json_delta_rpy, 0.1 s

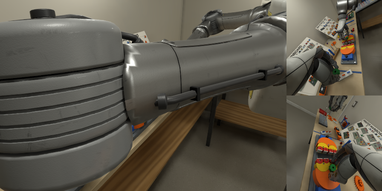R 542 -56 83, 0 -2 -100, 50 86 -1, 34, tips 15 26 134, 26 76 135, 7 76 135, -11 44 71. L 519 269 184, 0 0 -100, -58 81 0, 16, tips 16 -33 134, 26 -65 135, 7 -66 135, -11 -47 60. Base. Camera 98 682 533, 47 -76 -45, -85 -53 0

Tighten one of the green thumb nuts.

{"right": {"position": {"x": 0.7, "y": -0.6, "z": 0.0}, "rotation": {"roll": 0.0, "pitch": 0.1, "yaw": 7.5}, "grip": 0.33}, "left": {"grip": 0.01}}
